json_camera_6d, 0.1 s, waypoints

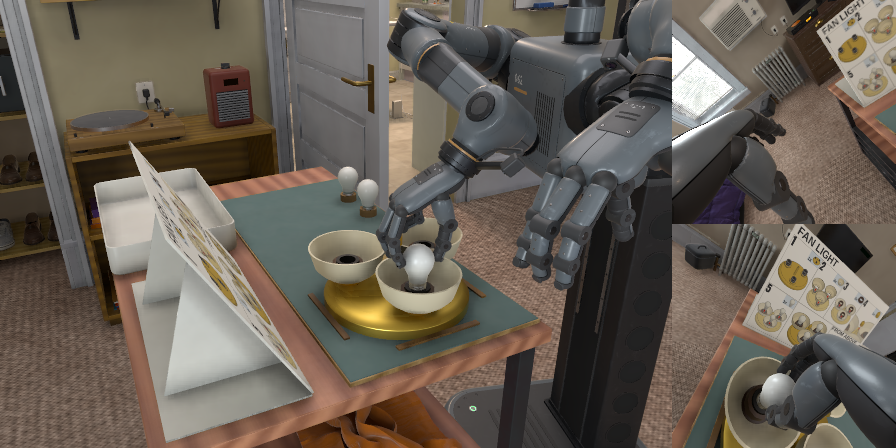R 121 44 838, 3 91 41, -99 8 -10, 40, tips 17 18 124, 26 75 124, 6 74 125, -14 42 57. L 226 18 527, 4 91 42, 88 -23 42, 96, tips 17 13 122, 29 -106 123, 6 -107 125, -18 -107 121. Camera 518, -3 -91 -41
{"right": {"position": [0.121, 0.044, 0.838], "rotation": [0.122, 0.401, -0.908, -0.992, 0.080, -0.098], "gripper": 0.040, "thumb": [0.017, 0.018, 0.124], "index": [0.026, 0.075, 0.124], "middle": [0.006, 0.074, 0.125], "ring": [-0.014, 0.042, 0.057]}, "left": {"position": [0.226, 0.018, 0.527], "rotation": [-0.475, -0.350, 0.808, 0.879, -0.227, 0.419], "gripper": 0.096, "thumb": [0.017, 0.013, 0.122], "index": [0.029, -0.106, 0.123], "middle": [0.006, -0.107, 0.125], "ring": [-0.018, -0.107, 0.121]}}

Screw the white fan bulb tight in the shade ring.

{"right": {"position": [0.121, 0.045, 0.839], "rotation": [0.159, 0.398, -0.903, -0.987, 0.095, -0.132], "gripper": 0.044, "thumb": [0.017, 0.016, 0.124], "index": [0.026, 0.077, 0.124], "middle": [0.006, 0.076, 0.125], "ring": [-0.013, 0.042, 0.057]}, "left": {"position": [0.225, 0.018, 0.528], "rotation": [-0.475, -0.346, 0.809, 0.879, -0.227, 0.419], "gripper": 0.096, "thumb": [0.017, 0.013, 0.122], "index": [0.029, -0.106, 0.123], "middle": [0.006, -0.107, 0.125], "ring": [-0.018, -0.107, 0.121]}}
